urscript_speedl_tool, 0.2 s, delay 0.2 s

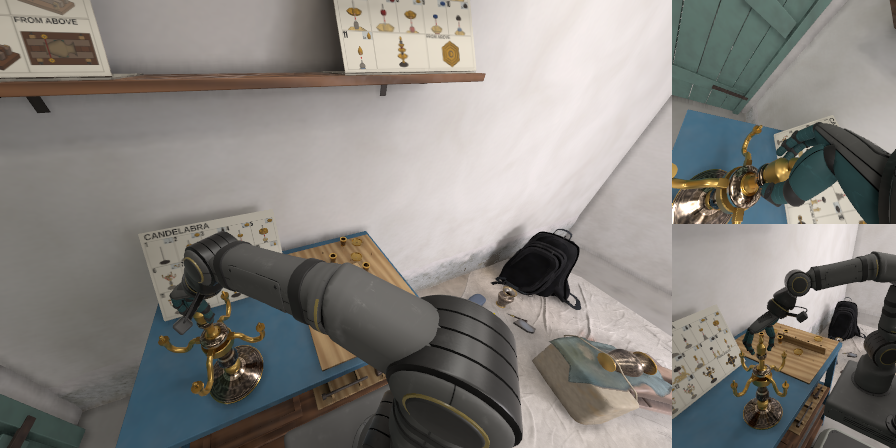R -279 420 263, 0 100 0, -93 0 36, 37, tips 12 15 104, 20 64 105, 6 64 105. Base. Camera 707, 0 59 81, 100 0 0

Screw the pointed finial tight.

speedl(in_tool([0.002, 0.000, 0.003, 0.01, -0.01, -1.68]), a=5)
rq_move(167)
set_thumb([0.003, 0.009, -0.002])
set_index([0.000, 0.000, -0.003])
set_middle([-0.003, -0.002, 0.003])
set_base([0.000, 0.000, 0.00])
